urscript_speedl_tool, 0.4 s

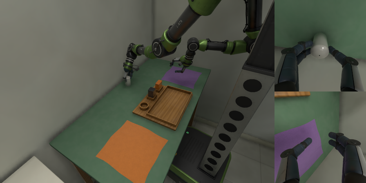R 261 564 1008, -55 70 46, -53 -72 46, 44, tips 0 -31 145, 12 30 147, -12 30 147. L -112 626 979, -16 98 8, -43 0 -90, 38, tips 0 28 145, 12 -27 147, -12 -27 147. Base. Camera 1467, -3 61 79, 100 5 0

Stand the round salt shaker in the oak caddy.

speedl(in_tool([0.000, 0.000, 0.000, 0.00, 0.00, 0.00]), a=5) # right
rq_move(165) # right
set_thumb([0.000, 0.000, 0.000]) # right
set_index([0.000, 0.000, 0.000]) # right
set_middle([0.000, 0.000, 0.000]) # right
speedl(in_tool([0.008, 0.014, -0.052, 0.00, 0.00, 0.00]), a=5) # left
rq_move(208) # left
set_thumb([0.000, 0.000, 0.000]) # left
set_index([0.000, 0.002, -0.001]) # left
set_middle([0.000, 0.003, 0.000]) # left
set_base([0.000, 0.000, 0.000])
